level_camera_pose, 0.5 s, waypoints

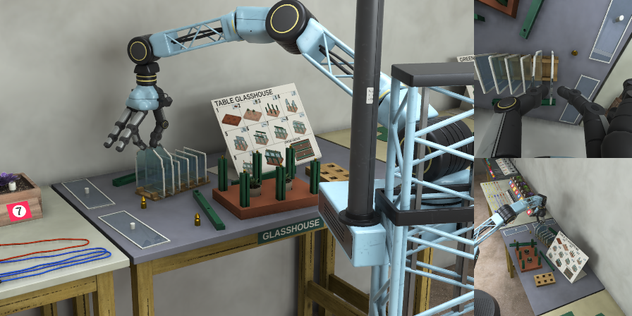R -270 619 2085, -2 100 -1, -70 -2 -71, 15, tips 0 -21 176, 30 125 157, 0 18 178, -30 123 159. Base. Camera 792, 0 31 95, 100 1 0
R433655771498600499430498429015t500500500i500500500m500500500r500500500 B500500500

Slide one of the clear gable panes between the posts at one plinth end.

R432659771498600499430497429016r500502498
